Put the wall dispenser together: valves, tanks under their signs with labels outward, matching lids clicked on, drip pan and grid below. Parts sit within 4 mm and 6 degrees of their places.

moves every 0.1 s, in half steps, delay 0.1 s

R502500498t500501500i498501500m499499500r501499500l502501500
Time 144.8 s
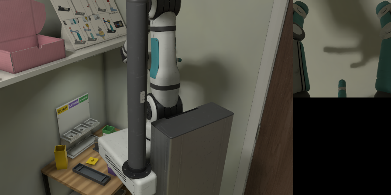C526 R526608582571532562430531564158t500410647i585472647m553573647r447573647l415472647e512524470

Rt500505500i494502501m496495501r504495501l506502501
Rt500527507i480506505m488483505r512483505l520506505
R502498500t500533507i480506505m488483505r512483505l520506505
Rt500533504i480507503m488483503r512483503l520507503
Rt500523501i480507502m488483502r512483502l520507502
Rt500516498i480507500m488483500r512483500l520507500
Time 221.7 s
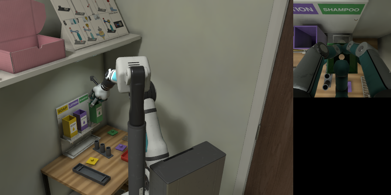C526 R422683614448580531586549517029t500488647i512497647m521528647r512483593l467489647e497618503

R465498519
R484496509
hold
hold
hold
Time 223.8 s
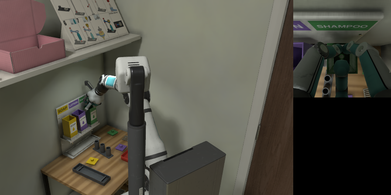C526 R413693618448579533585549517035t500488647i512497647m526535648r512483593l456485647e492623509

Rm498497500
hold
hold
R510476494
R517454489
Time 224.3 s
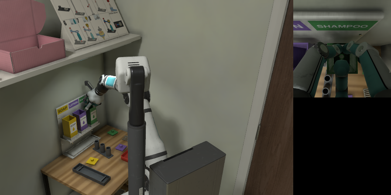C526 R413693618448579533585549517032t500488647i512497647m523532647r512483593l463487647e492623509

R521452486
R521466486m501501500l499500500
R520480486l498500500
R520492482m501501499
R520512466500496500500
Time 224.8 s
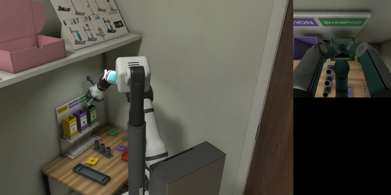C526 R418684615448579533585549517032t500488647i512497647m524532648r512483593l463487647e495619504

R522532448498494498500
R523548431498494498500
R524556421498492498500
R525558417497490495500
R525558417497488495500
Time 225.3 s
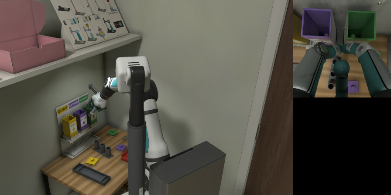C526 R424696598448580529585547522033t500488647i512497647m524532647r512483593l462487647e500612492

R526560420497488497500
R526562420497488497500
R526564422497488495500
R523568425497490495500
R523574431497490495500
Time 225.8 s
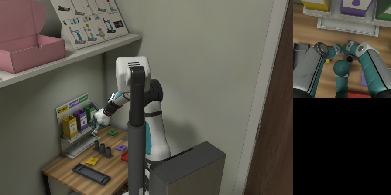C526 R430711578448582522584545530033t500488647i512497647m524533647r512483593l462487647e503609486

R522578437497490495500
R521578443497490497500
R520576449498490498500
R517562459498494498500
R512542472498496500500
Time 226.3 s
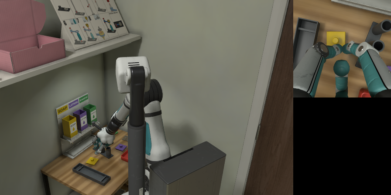C526 R435734561449585516583543537033t500488647i512497647m524533647r512483593l462487647e502610487

R507520485
R503506495
R502498498
hold
hold
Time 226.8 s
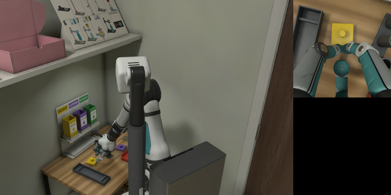C526 R436739558449585514582543537033t500488647i512497647m524533647r512483593l462487647e501610488

hold
Rt500489498i508497500m494493501l510503501
hold
Rt500486500i508497500m494492501l511504500
Rt500489501i508497500m494492499l509503499
Ri509497500
